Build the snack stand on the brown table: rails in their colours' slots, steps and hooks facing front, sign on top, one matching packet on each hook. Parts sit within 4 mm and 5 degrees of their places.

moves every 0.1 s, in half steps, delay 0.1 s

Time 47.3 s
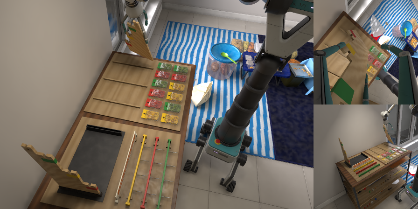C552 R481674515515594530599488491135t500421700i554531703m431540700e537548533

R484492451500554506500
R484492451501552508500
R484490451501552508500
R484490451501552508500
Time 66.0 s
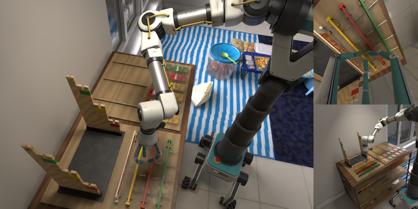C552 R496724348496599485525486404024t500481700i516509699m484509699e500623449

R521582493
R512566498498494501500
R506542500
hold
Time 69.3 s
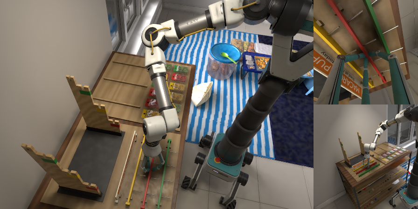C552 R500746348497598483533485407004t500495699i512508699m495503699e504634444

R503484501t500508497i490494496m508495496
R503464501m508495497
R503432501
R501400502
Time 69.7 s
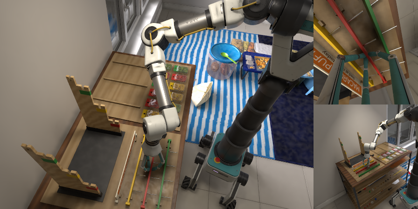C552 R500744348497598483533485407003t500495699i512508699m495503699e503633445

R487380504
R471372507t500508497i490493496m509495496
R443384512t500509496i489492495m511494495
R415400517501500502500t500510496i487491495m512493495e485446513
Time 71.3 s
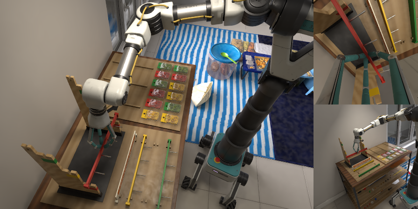C552 R448707357493598484534487407003t500496699i512508699m495503699e498615449

hold
hold
hold
hold
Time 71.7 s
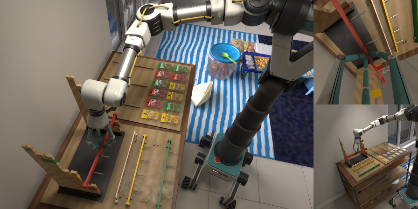C552 R447708357493598484534488407003t500496699i512508699m495503699e498616448

hold
R503500503497498499500
R501502504497496497500
R499504504496494493500
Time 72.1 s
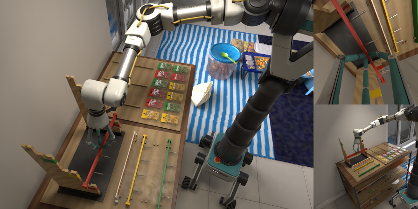C552 R447709357493598484534487407003t500496699i512508699m495503699e498616448

R501506504496494493500
R503506503
R503506503
R503504503
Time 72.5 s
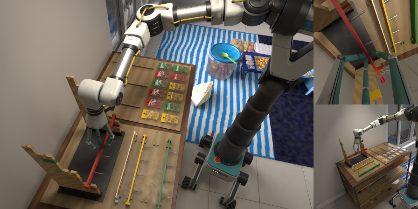C552 R447710358497598482536484408003t500496699i512508699m495503699e498616448

R503506503
R503514501
R503522501
R503528501
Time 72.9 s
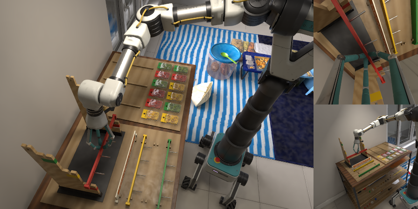C552 R447712358497598482537484408003t500496699i512508699m495503699e498616448

R503530501500500500500
R503522503
hold
hold
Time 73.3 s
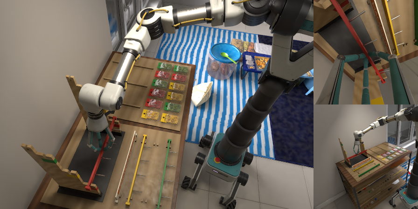C552 R447716358497598482537484408003t500496699i512508699m495503699e498618447

hold
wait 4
R503498503
R503496503
R503494503
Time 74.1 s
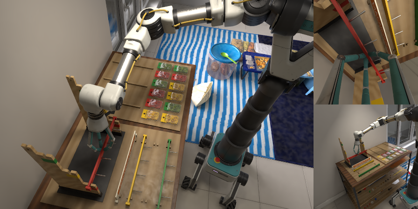C552 R447716358497598482537484408003t500496699i512508699m495503699e498619447

R503496503e498498486
R503498501
R504500501
R504500501
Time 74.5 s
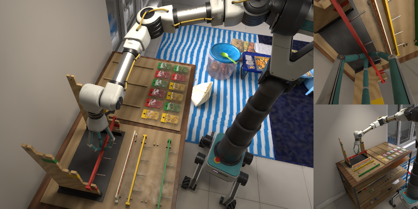C552 R447716358497598482537484408003t500496699i512508699m495503699e498618447

hold
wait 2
Rt500508497i490493496m509494496
Rt500503499i497498499m503498499
Rt500499500i501500500m499500500
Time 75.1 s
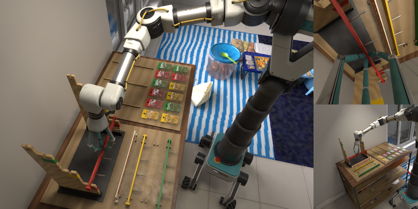C552 R447716358497598482537484408003t500496699i512508699m495503699e498618447

Rt500499500i501501500m499501500
Rt500498500i501501500m499501500
Rt500498500i502501500m498501500
Rt500492500i505502500m494503500
Rt500488500i507503500m491505500
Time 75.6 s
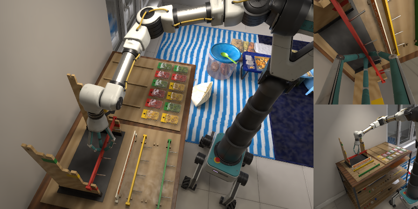C552 R447716358497598482537484408008t500493699i514510700m493504699e498618447

Ri504502500
Ri501500500
Ri498498500
Ri497497500
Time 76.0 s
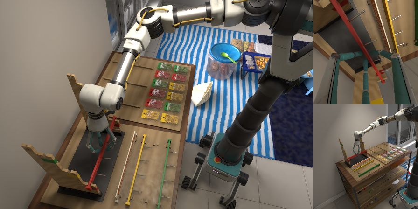C552 R447716358497598482537484408027t500481699i520512700m485509699e498618447

hold
hold
hold
R503482501
R504462501
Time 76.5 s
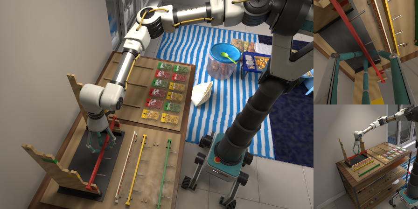C552 R447716358497598482537484408024t500481699i517509700m484509699e498618447

R515434500
R534420495
R570436490
R608468482
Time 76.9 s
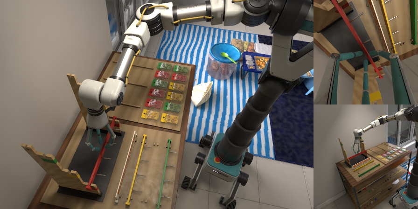C552 R448709358497598482537484408024t500481699i517509700m484509699e498615449

R631502477
R639528474
R630556473502502499500
R615580473502504499500
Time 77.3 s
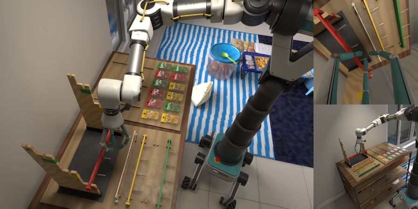C552 R465706355497598482537484408024t500481699i517509700m484509699e498613454

R591602477
R566612483499504498500e509556457
R543614490499504498500e510552459
R525608494
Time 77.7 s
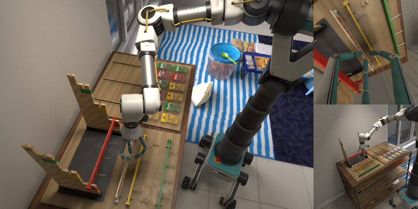C552 R481720351497598483535485407024t500481699i517509700m484509699e499620451

R514590498
R508570499
R504542501
hold
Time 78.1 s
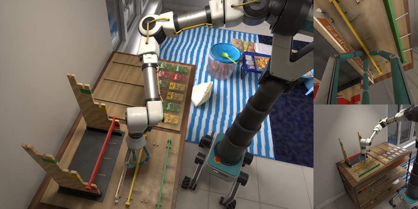C552 R484736350497598483533485407024t500481699i517509700m484509699e501626446

hold
R503502501
hold
hold
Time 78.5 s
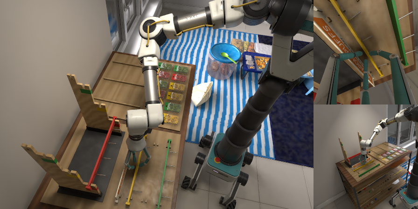C552 R484739350497598483533485407024t500481699i517509700m484509699e501628446

hold
R503506503501500502500
R504514505
R504526507
R504534507t500502501i497499500m501499501
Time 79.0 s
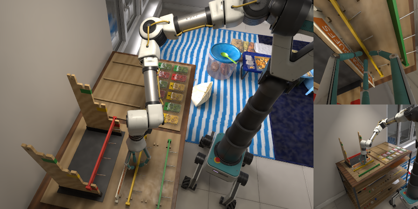C552 R484740350497598483533485407024t500481699i517509700m484509699e501628446

R504534505t500504501i495498500m503498501
R501530504t500504500i495498500m504498500
Rt500506500i496497500m505497500
Rt500506500i496497500m505497500
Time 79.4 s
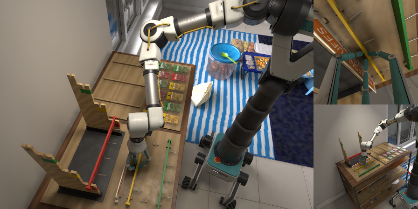C552 R484745351497598483533485407017t500485700i512508700m487507700e502631445

R503502501t500505500i500499500m505498500
Rt500501500m505497500
Rm506497499
Rt500502499i497498499m502499499
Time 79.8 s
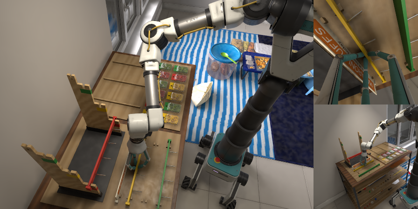C552 R484746351496598483533485407010t500490700i512507700m492504700e502631444

Rt500507498i491495497m506497497
hold
Rt500506498i491495497m507497497
Rt500506498i489494496m508497497
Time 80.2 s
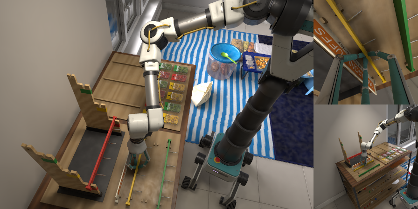C552 R484746351497598483533485407005t500492699i512507700m494502699e502631444

R503496501
R503480501
R503458501
R502420499
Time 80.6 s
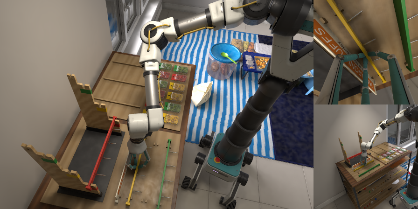C552 R484746351497598483534485407004t500493699i511507700m495501698e502631445

R501388502
R495362504t500507498i488493496m508497497
R487350504t500507497i487492495m510496496
R475346506501500502500t500508497i486491494m511495495
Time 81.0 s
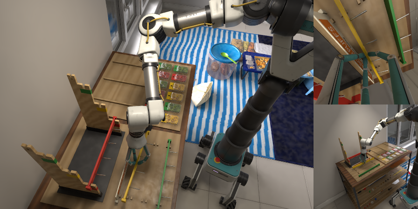C552 R483732351496598483534485407004t500493699i511507700m495501698e500624449

R463348508t500509497i485490494m512495495
R453350511501500504500
R447352513i486490494
R440356515501500504500e492456502
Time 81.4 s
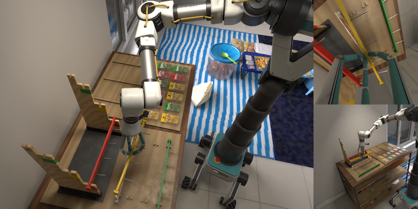C552 R478708352495598483534485407003t500494699i511507700m495501698e498615454

R432362516e493460498
R414376519m512496495e493466490
R398392522501500502500m511495495
R380414526
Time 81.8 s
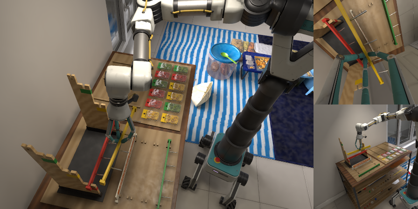C552 R467686354494598483534486407003t500494699i511507700m495501698e497607456

R370438527
R374472526
R388504524
R416526519
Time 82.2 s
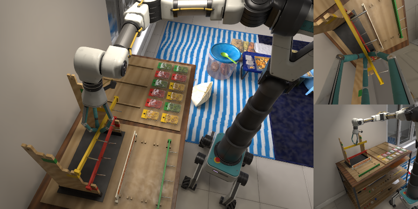C552 R447675358493598483534486407003t500494699i511507700m495501698e497605453

R442532515501502504500
R470524510
hold
R499504503501500502500
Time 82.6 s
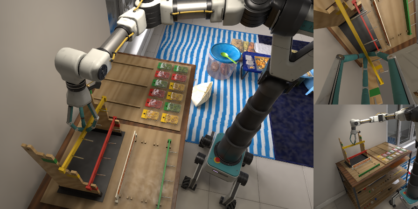C552 R435680360493598484534487407003t500494699i511507700m495501698e496608448

hold
hold
hold
hold
R505498503499498498500
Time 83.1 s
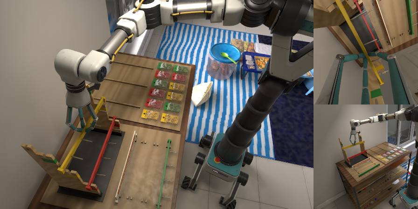C552 R435681360492598484534487407003t500494699i511507700m495501698e496608447

R503500503499494496500
R503502501499490492500
R501502502499488492500
R503502501501488491500
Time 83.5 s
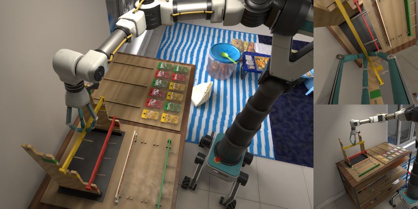C552 R435681360496599483536486408003t500494699i511507700m495501698e496608447

R503502501499490492500
R504504501
R503504503
R503504503
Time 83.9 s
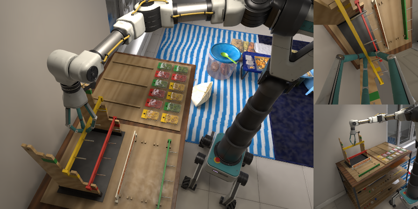C552 R435682360501599483540485410003t500494699i511507700m495501698e496609444

R503504503
R504512501
R504522501
R504530501
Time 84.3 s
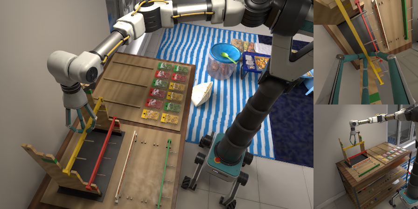C552 R435683360501599483540484410003t500494699i511507700m495501698e496609443

R503532503
R503524503
hold
hold
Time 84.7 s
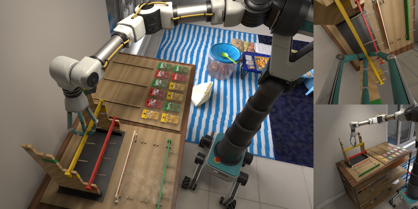C552 R435688360501599483540484410003t500494699i511507700m495501698e496611443

hold
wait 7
Rt500504498i493495497m506498498
R504496501t500501500i500500501m500500501
Rt500499500i501500500m499500500
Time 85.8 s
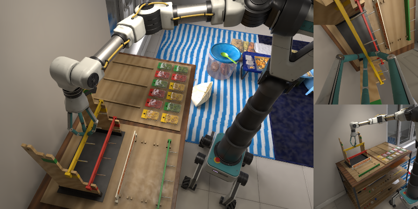C552 R435688360501599483540484410003t500494699i511507700m495501698e496611443

Rt500498500i501501500m499501500
Rt500498500i501501499m498501499
Rt500497500i502501500m498502500
Rt500491500i506503499m491507500
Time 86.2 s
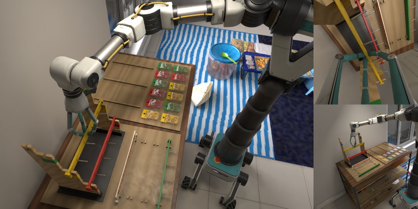C552 R435688360501599483540484410008t500491699i513508700m493502698e496611443

R505498503i505502500m492507501
Ri502501500
Rt500498501i499499500
hold
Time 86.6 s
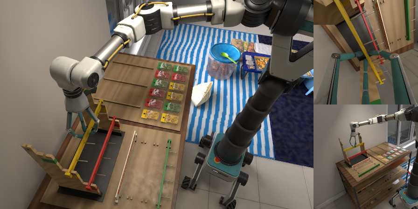C552 R435688360501599483540484410024t500482699i517510700m485509699e496611443

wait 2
R504482501
R506462500
R518434498
R541420495
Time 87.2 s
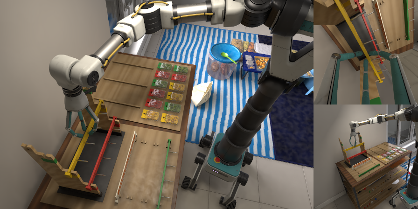C552 R435685360501599483540484410024t500481700i516510700m484509699e496610443

R578436487e497474524
R611468481
R637504477
R647528474
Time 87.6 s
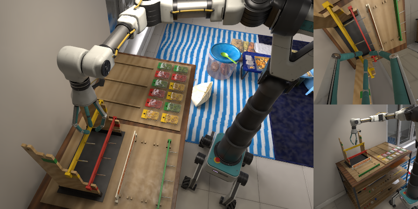C552 R446677358500599483540485410024t500481700i516509700m484509699e496606449

R645546474
R641562475500502500500
R633576476500504500500
R627588478
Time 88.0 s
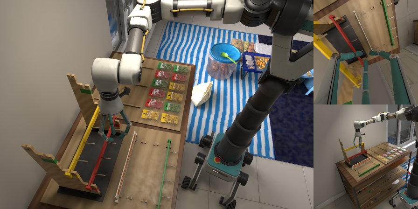C552 R468684354500599484540485410024t500481700i516509700m484509699e497606455

R623594477498506501500
R621598478
R621598478498506501500
R619598478
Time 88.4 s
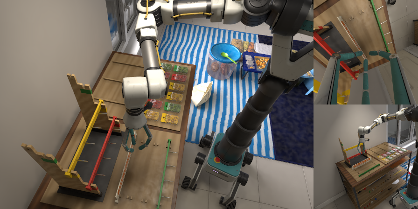C552 R487699350499599483538485408024t500481700i516509700m484509699e498611454

R621600478498506501500
R617600479e511560455
R605602481499504503500
R591604483499504503500
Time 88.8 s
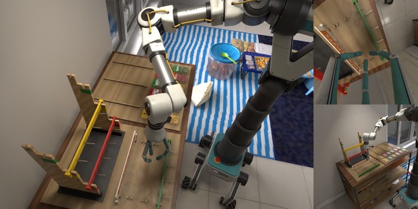C552 R505714347498599483535485408024t500481700i516509700m484509699e499620450

R568606489
R546604493
R527590498
R513572500
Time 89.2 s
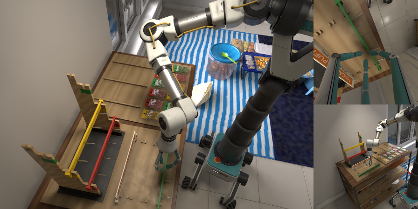C552 R515731345497598483534485407024t500481700i516509700m484509699e502629444

R506546500
hold
hold
hold
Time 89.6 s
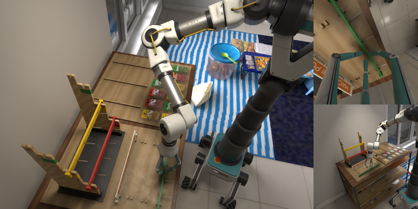C552 R516739344497598483534485407024t500481700i516509700m484509699e504634443

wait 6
R501498502
hold
hold
R501508502
R501516502
R501528502
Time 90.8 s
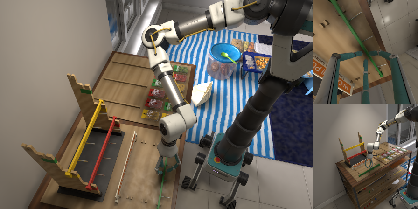C552 R516739344496598483534485407024t500481700i516509700m484509699e504634443

R501534502502502499500t500504500i497498500m502499501
R501536502t500506500i495497500m504498501
R503530501t500506500m504498500
R503520501500500500500t500506500i495497500m505497500
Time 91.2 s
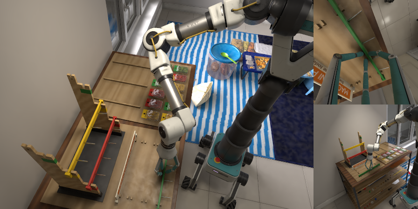C552 R515744345497599484533485407017t500486700i513508700m487508700e505636441

Rt500506500i495497500m505497500
Rt500506500i499500500m505497500
Rt500507499m505497499
Rt500506499m506497499
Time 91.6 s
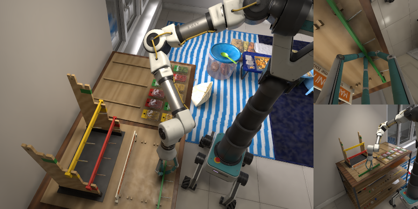C552 R516746345497599483533485407008t500492700i512508701m492504700e505638441

Rt500502499i497498498m502499499
Rt500505498i491494497m506497498
Rt500509496i486491495m510494495
Rt500512495i483489493m514492493
Rt500508497i488492495m509495496
R503496501
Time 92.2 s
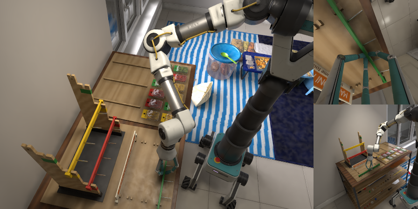C552 R515746345497599483533485407003t500495699i511508700m495502699e505638441

R503482501
R503460501
R501422502
R499388503
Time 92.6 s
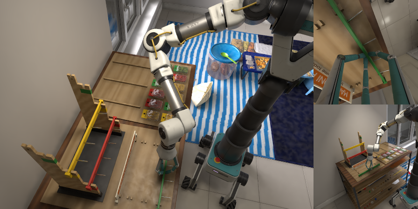C552 R515744345497599483533485407003t500495699i512508700m495502699e505637441

R489362504
R473354509t500510496i486491494m511494495e473428521
R451356512t500511496i485490494m512494495
R432364516501500502500
